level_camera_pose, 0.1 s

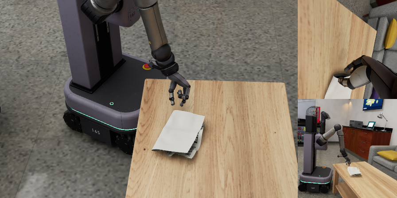R 47 1222 1335, -18 76 -62, 91 36 19, 11, tips 13 23 104, 13 57 105, 5 37 63, -8 34 56. Camera 1699, -3 67 74, 100 5 0
R512806584482576438591536519011t500500500i500500500m500500500r500500500

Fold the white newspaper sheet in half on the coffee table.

R518801587490584447597521515011i500499500
